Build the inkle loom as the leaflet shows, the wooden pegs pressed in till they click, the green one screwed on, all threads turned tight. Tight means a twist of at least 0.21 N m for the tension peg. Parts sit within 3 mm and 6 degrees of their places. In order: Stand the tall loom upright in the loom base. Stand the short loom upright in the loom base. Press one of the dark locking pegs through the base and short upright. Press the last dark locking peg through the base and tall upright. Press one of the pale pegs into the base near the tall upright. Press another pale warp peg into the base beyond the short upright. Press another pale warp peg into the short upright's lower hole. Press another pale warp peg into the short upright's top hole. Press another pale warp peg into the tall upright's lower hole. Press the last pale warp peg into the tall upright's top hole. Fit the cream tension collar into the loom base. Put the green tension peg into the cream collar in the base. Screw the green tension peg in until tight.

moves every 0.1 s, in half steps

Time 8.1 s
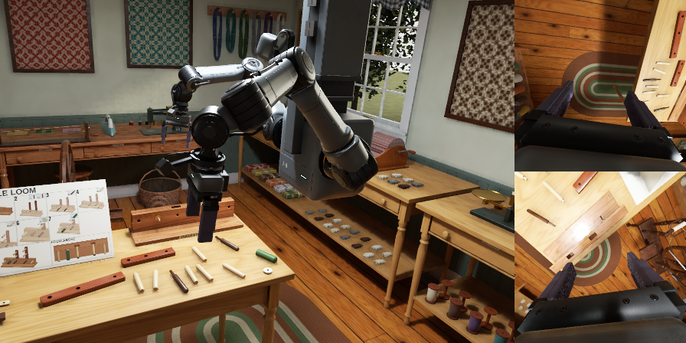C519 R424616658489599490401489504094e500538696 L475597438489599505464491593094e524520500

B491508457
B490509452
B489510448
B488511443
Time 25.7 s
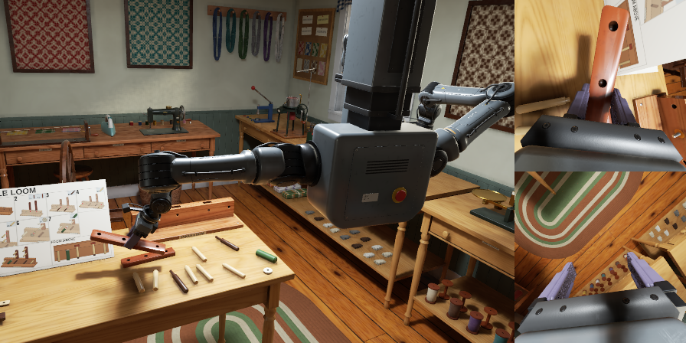C519 R676616657490599511510490599094e709539579 L399681568442581513490478597040e443587493

L559478579504530521500
L559478579504530521500
L561480580506530522500
L562478578506530522500
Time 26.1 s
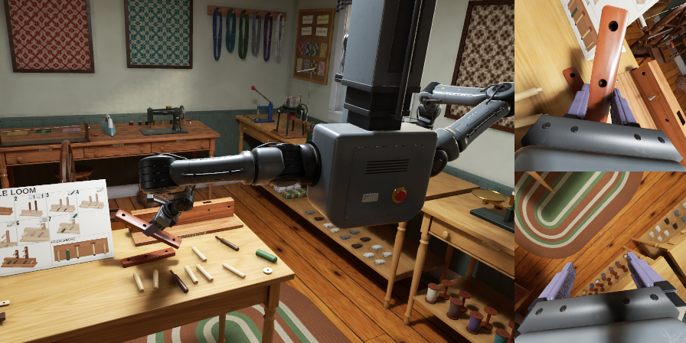C519 R676616657490599511510490599094e709539579 L413677586435570530517475595040e443590496

L562478578504530521500
L561478580504530521500e496514528
L562478581506530522500
L562476581506530522500
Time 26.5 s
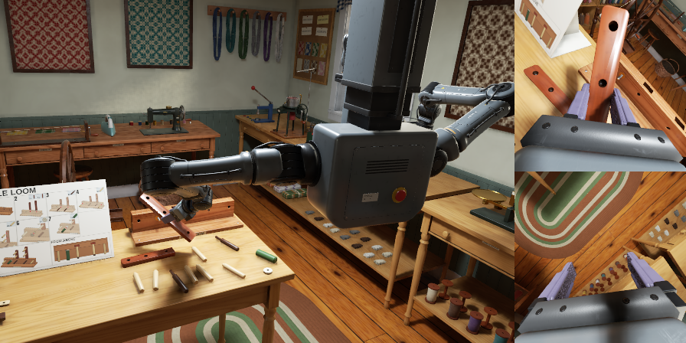C519 R676616657490599511510490599094e709538579 L427671603433557547541476588040e442594502

L564480577504530521500
L565478580506530522500
L563476579506530522500
L563476576506530522500e501524567
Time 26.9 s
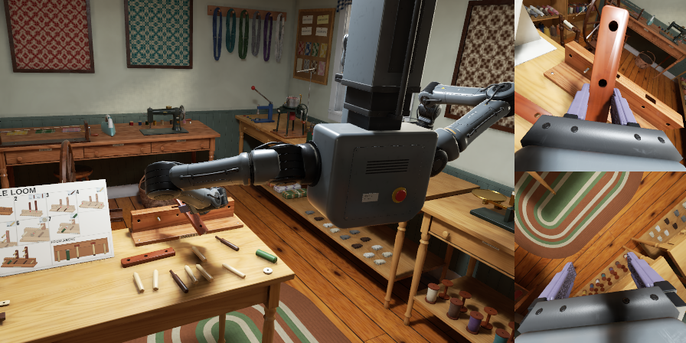C519 R676616657490599511510490599094e709538579 L441667620437545564563482575040e442600511

L563474579506530522500
L565474580505530524500
L566478578505530524500
L566478578506530522500
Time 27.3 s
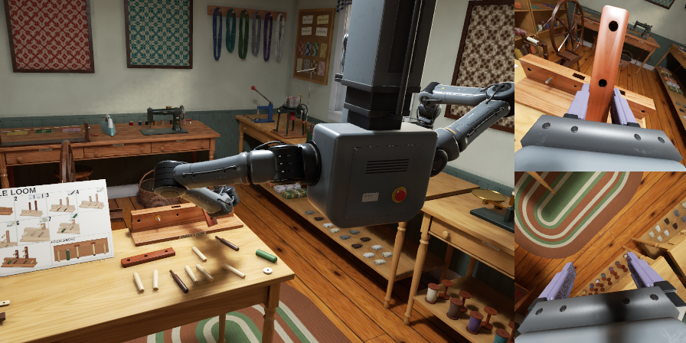C519 R676616657490599511510490599094e709538579 L456662638447532579581492558040e444605527

L562478574507528520500
L548482557505522516500
L532488536503514511500
L516496516502508505500
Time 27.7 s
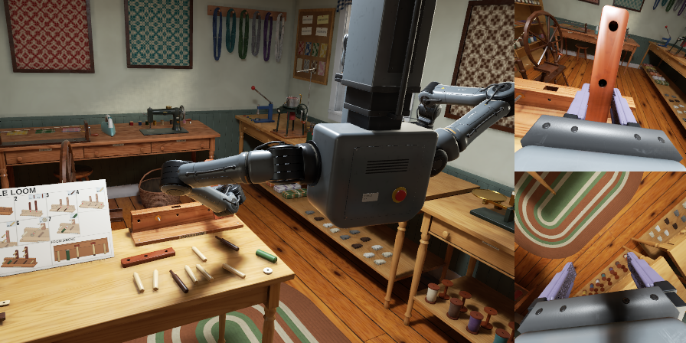C519 R676616657490599511510490599094e709538579 L466659649456524586589500546040e447607537

L506500506
hold
hold
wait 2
L499500497
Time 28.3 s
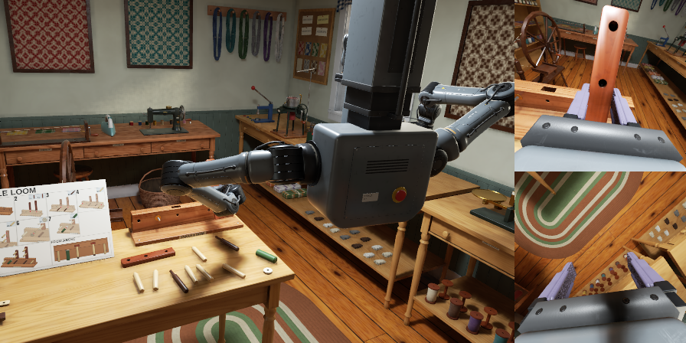C519 R676616657490599511510490599094e709538579 L466659649456524587589500545040e447607537

hold
hold
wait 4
L496492507503500502500e501498510
L493482517510500506500e505500516
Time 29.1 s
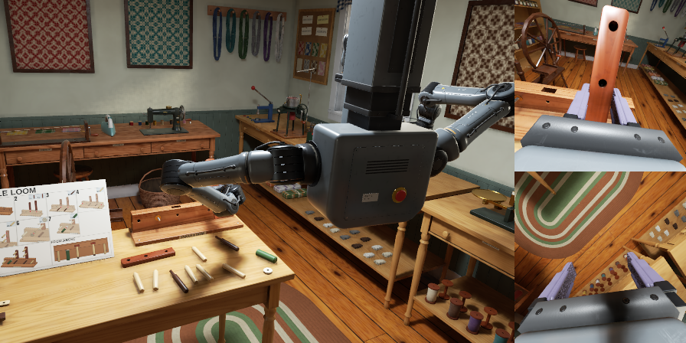C519 R676616657490599511510490599094e709539579 L465658649456522587589500545040e447607538

L487468527520500509500e510508526
L482462536525500512500e516512537
L480456539528500516500
L479454541530500517500
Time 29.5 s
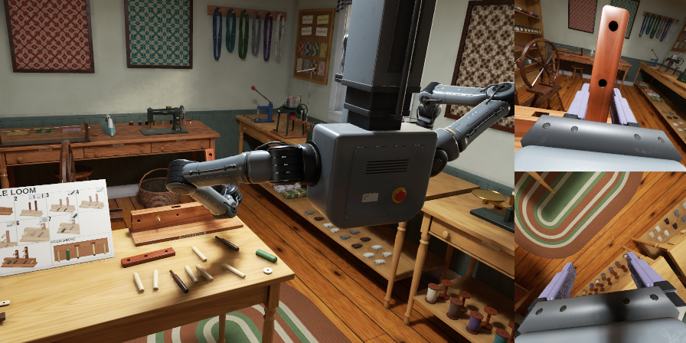C519 R676615657490599511510490599094e709538579 L461649657455500589589500545040e450609545

L478454538531500515500
L480456539529500514500
L482478536524498514500
L486504529521498512500
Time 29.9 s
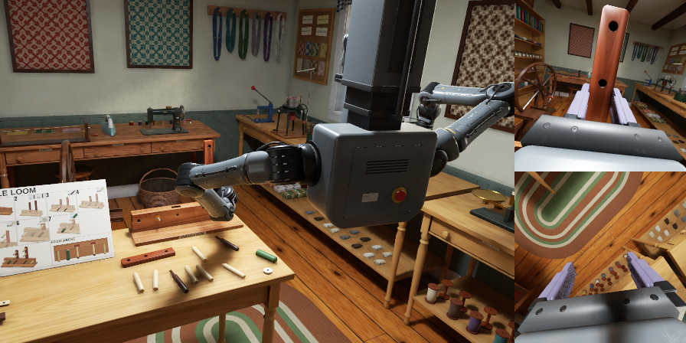C519 R676616657490599511510490599094e709539579 L457643666456477587589500545040e456614553

L494524515513500505500e530544517
L497530505e520536502
L498522499500500500500
hold
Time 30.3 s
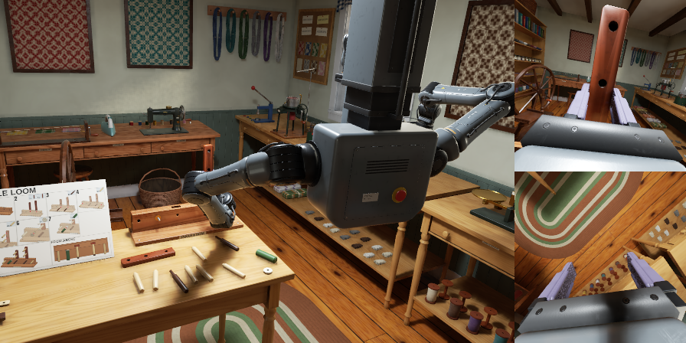C519 R676616657490599511510490599094e709538579 L456648667456473586589500545040e461622555

hold
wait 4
L499504502
L497508501502500501500
L499510502
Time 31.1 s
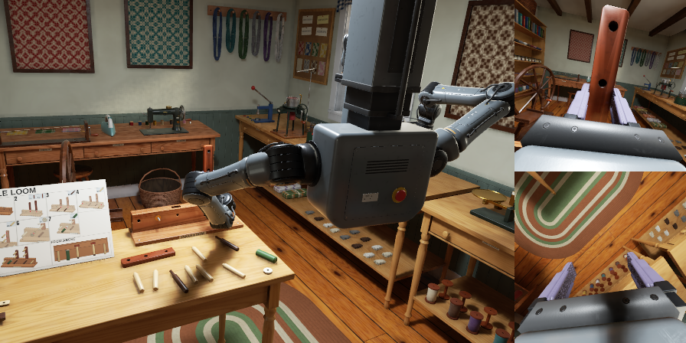C519 R676616657490599511510490599094e709539579 L456648667457473586589500545040e461622555

L500510500
L500508500
L500508500
hold
